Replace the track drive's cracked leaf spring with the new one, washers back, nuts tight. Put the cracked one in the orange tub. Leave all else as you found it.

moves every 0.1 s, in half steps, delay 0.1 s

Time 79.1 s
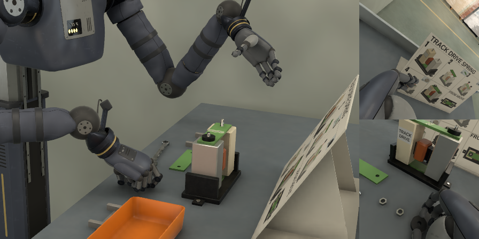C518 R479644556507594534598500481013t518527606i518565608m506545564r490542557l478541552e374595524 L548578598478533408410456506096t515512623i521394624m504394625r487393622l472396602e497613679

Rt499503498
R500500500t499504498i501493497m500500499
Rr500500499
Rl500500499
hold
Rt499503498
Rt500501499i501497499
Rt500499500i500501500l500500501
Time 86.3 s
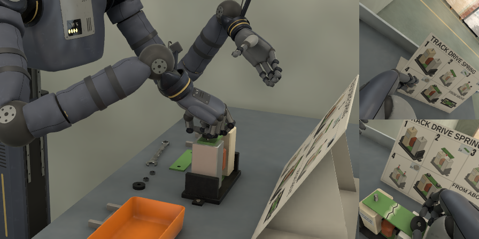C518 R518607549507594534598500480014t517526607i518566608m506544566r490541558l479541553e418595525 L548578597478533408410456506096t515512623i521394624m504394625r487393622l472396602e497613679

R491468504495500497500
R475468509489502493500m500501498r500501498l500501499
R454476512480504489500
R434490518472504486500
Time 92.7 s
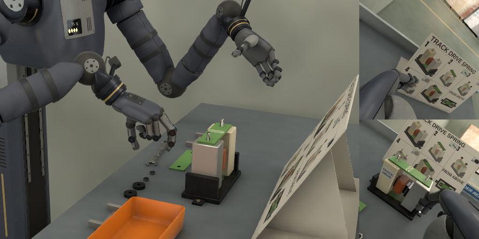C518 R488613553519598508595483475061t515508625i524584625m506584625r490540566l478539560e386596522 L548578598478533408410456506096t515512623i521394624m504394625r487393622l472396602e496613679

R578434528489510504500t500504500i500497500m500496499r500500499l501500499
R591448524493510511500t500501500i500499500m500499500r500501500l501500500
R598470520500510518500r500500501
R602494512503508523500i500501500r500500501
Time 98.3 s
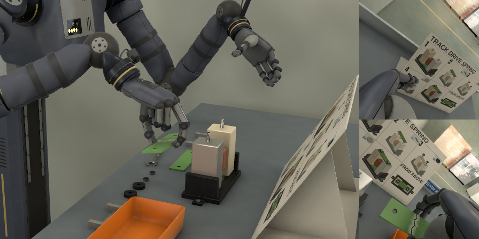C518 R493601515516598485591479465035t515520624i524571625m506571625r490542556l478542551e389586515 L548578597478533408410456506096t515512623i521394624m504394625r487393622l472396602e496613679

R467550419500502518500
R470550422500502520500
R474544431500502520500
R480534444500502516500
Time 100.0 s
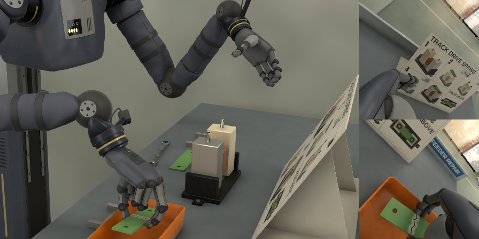C518 R483630491495599486593500463035t516520624i524571626m506570625r490543556l478542551e383585515 L549578597478533408410456506096t515512623i521394624m504394625r487393622l472396602e496613679

R500534502
R500518500
hold
hold
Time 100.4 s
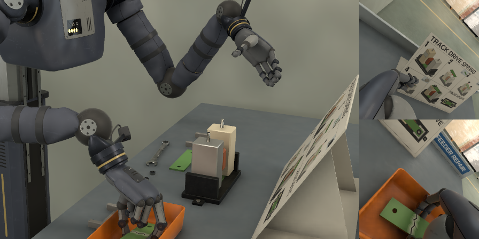C518 R483638491495599486593500463035t516520624i524571626m506570625r490543556l478542551e383588517 L548578597478533408410456506096t515512623i521394624m504394625r487393622l472396602e496613679

hold
Rt500508499i499496499m500496499
Rt499500500i500499500m500499500
Rt500499500i500502500m500502500
Rt500498500i500503500m500503500
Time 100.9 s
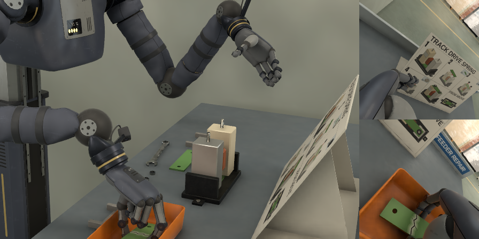C518 R483638491495599486593500463037t516519625i524571626m506571626r490543556l478542551e383588517 L548578597478533408410456506096t515512623i521394624m504394625r487393622l472396602e496613679

Rt500497500i500504500m500504500
Ri500503500
Rt500499500i500503500m500503500r500498504l500500502
Rm500503500
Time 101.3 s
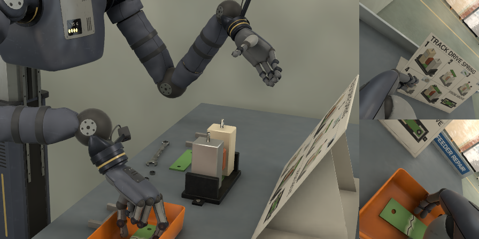C518 R483638491495599486593500463044t516516625i524575626m506575626r490543556l478542551e383588517 L548578597478533408410456506096t515512623i521394624m504394625r487393622l472396602e496613679

Rr500499502
Rr500500501l500499501
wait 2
R500480500m500501499l501500501
R500458500
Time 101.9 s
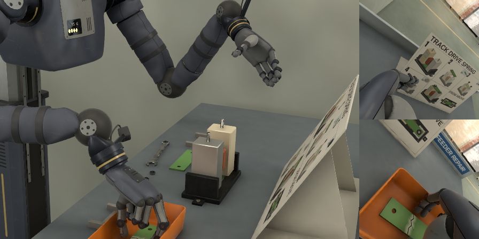C518 R483638491495599486593500463046t516516624i524577626m506577626r490541560l478541554e383588517 L548578597478533408410456506096t515512623i521394624m504394625r487393622l472396602e496613679

R500440500m500499500r500500502l500500502
R500434500
R500436500t499501500r500500502
R500446500r500500502l500500502
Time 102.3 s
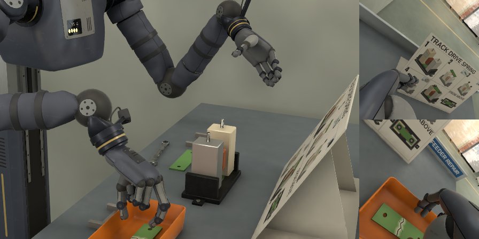C518 R483627491495599486593500463046t516516624i524577626m506577625r490541561l478540555e383584514 L548578598478533408410456506096t515512623i521394624m504394625r487393622l472396602e496613679

R498468500r500500502
Rr500500502
R500500500r500500502l501500501
hold
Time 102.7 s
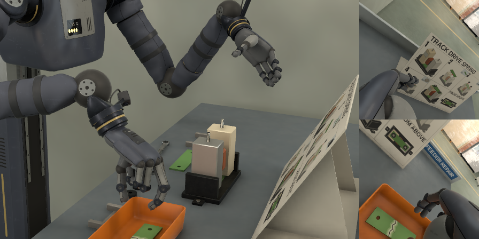C518 R483619491495599486593500463044t515517624i524577626m506577625r490541564l478540557e383582513 L548578598478533408410456506096t515512623i521394624m504394625r487393622l472396602e496613679

hold
Rt500497501i499504501m500496498l500499501
Rt500488501i497514501m499480487
Rt500478500i495522500m499473471r500499501
Rt500476498i494522497m500475459l501500501
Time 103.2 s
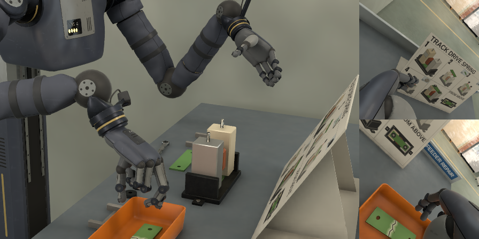C518 R483619491495599486593500463050t515509626i522587627m505562616r490541565l478539559e383582513 L548578597478533408410456506096t515512623i521394624m504394625r487393622l472396602e496613679

Rt500483497i494513496m501488466
hold
Rm500499493
hold
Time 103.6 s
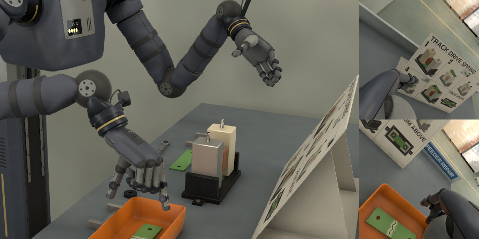C518 R483619491495599486593500463069t515488623i515601625m506544576r490540566l479540559e383582513 L548578597478533408410456506096t515512623i521394624m504394625r487393622l472396602e496613679

hold
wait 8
R499502531499498494500t500510501i500496500
R500504566501498488500t500516501i500489500
R498506592502498484500t500516497
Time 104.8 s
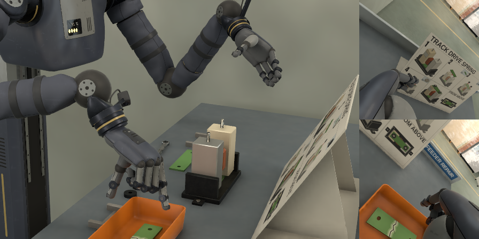C518 R483619494496599486593498464065t515490623i515599626m506543575r490540566l479540559e382582513 L549578597478533408410456506096t515512623i521394624m504394625r487393622l472396602e496613679

R500508602502498484500t500512491i500495497
R501510607503498484500t501512484i500491487
R503510607505498485500t501507489i501489482
R505510608505498485500t500505492i501494487
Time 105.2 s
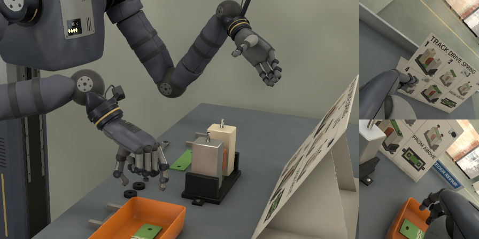C518 R483621515508599487593487465038t516511615i515585622m506543575r490540566l479540559e377587517 L548578598478533408410456506096t515512623i521394624m504394625r487393622l472396602e496613679

R507510608507498487500i501498494e507544532
R509510607508498490500t500503499i500499502m500500499
R513510605510498492500t500499500i499500500
R518510604511498494500t500499500i500500499
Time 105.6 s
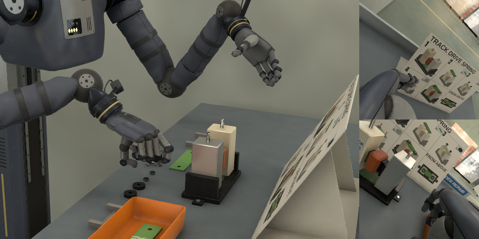C518 R485623538519598492592480465029t516516607i516578609m506543574r490540566l479540559e378597525 L548578598478533408410456506096t515512623i521394624m504394625r487393622l472396602e496613679

R523508601513498497500
R527510600516498500500
R533510600520496502500
R540510597521496505500t500501500e567538550
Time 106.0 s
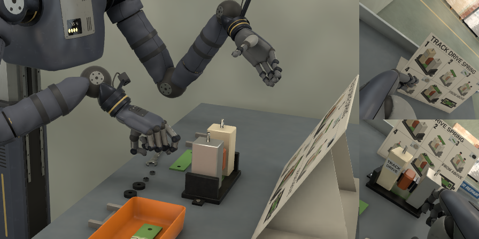C518 R490625561521598502591481464030t516515607i516578608m506543574r490540566l479540559e387609536 L548578597478533408410456506096t515512623i521394624m504394625r487393622l472396602e496613679

R545512594523496507500e569530548
R550512589525496508500e569526550
R551512583527496508500e564520551
R544512567523498507500
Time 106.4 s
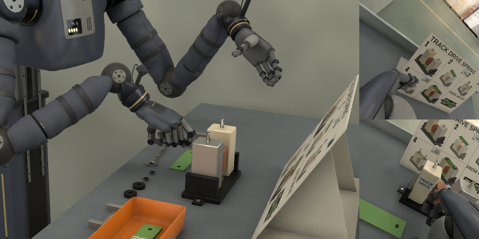C518 R499628582516597519593491465029t516516607i516578608m506543574r490540566l479540559e402616547 L548578597478533408410456506096t515512623i521394624m504394625r487393622l472396602e496613679

R536510549517498506500
R519506525
R505500507504500501500
hold
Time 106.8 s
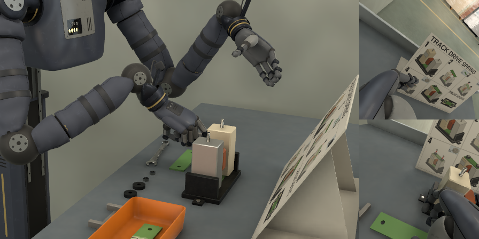C518 R507630593512594532594500466029t516517607i516578608m506543574r490540566l479540559e411618554 L549578598478533408410456506096t515512623i521394624m504394625r487393622l472396602e496613679

hold
R503520513
R507542526
R506552530
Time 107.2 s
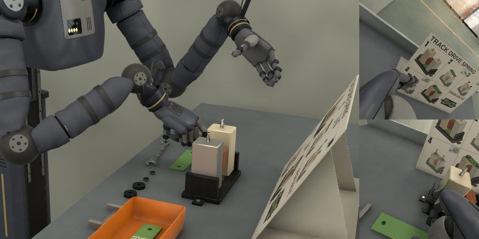C518 R507631594512594532594500465029t516516607i516578608m506543574r490540566l479540559e411619555 L548578597478533408410456506096t515512623i521394624m504394625r487393622l472396602e496613679

R505552526
R503546515
R501538506
R502522502
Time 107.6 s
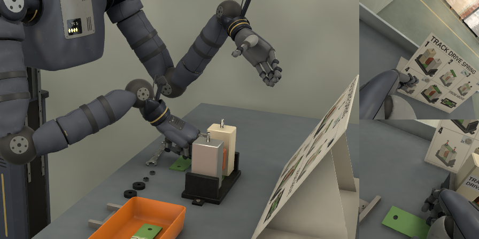C518 R508642600511594532594500465029t516516607i516578608m506543574r490540566l479540559e409621560 L548578598478533408410456506096t515512623i521394624m504394625r487393622l472396602e496613679

R500508500
hold
Rt500499500
Rt500505500i500496500
Ri500495500
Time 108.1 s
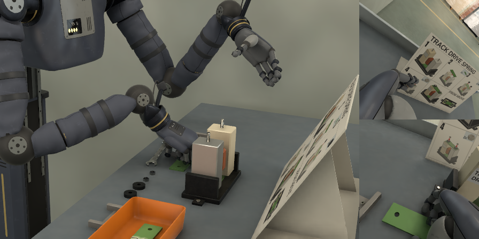C518 R508645600512594532594500465029t516516607i516578608m506543574r490540566l479540559e408621560 L548578598478533408410456506096t515512623i521394624m504394625r487393622l472396602e496613679

Ri500495500
Rt501503500i501495500
Ri501495500
Rt499499499i500498499
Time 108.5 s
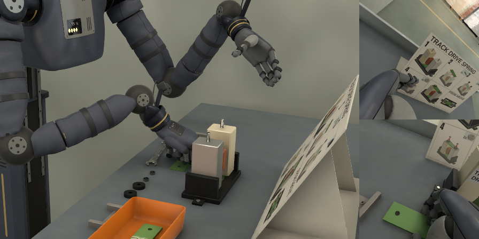C518 R508645600512594532594500465021t517521607i517571608m506543574r490540566l479540559e408621560 L548578598478533408410456506096t515512623i521394624m504394625r487393622l472396602e496613679

Rt499501498i500497498m500500499r500500498l500500499
Rm500500497r500500497l500500498
Rt500505499i500496499l500500497
Ri501495499m500500497r500500497
Rt501505499i501494499m500500497l500500498
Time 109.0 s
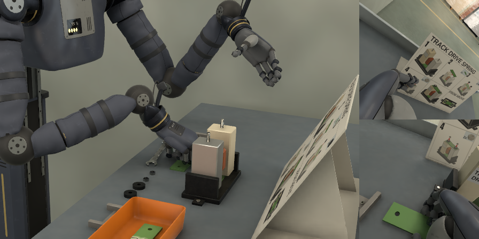C518 R508645600512594532594500465021t516521606i517571607m506543571r490540563l479540557e408621560 L548578598478533408410456506096t515512623i521394624m504394625r487393622l472396602e496613679

Rt501504499i501495499m500500497r500500497l500501498
Rm501500497r500500497l501501498
Rt500504499m501500497l501501498
Rm500500497r500501498l500501498
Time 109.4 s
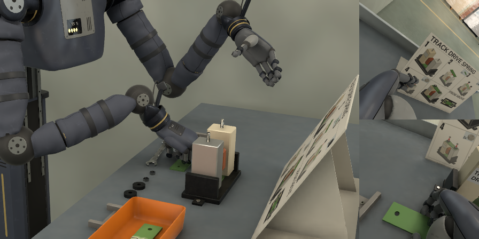C518 R508645600512594532594500465021t517521607i517571608m507543567r490540560l479541554e408621560 L548578598478533408410456506096t515512623i521394624m504394625r487393622l472396602e496613679

hold
Rm500501498l500500498
Rr500501499
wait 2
R500494500r499501499
R500486500
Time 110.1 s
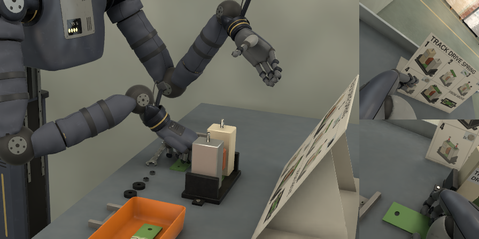C518 R508645600512594532594500465022t517521607i517571608m507544564r490542557l478541551e408621560 L548578598478533408410456506096t515512623i521394624m504394625r487393622l472396602e496613679

R500468500498500498500
R496452499497500497500
R489432495488502491500e513494489
R481416492481504485500
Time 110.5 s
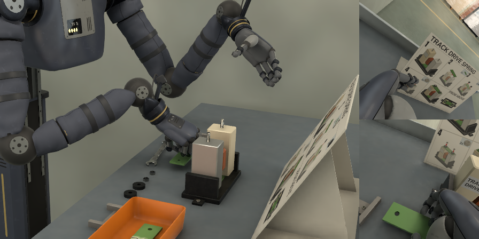C518 R508639600513594531594499465022t517521607i517571608m507544564r490542557l478541551e409621560 L549578598478533408410456506096t515512623i521394624m504394625r487393622l472396602e496613679

R482408482477504485500
R489406469478504487500t500506498i500494498
R501408457484502490500i501493498m500501499r500501499l500501500
R514414448491502494500t500508497i501492497
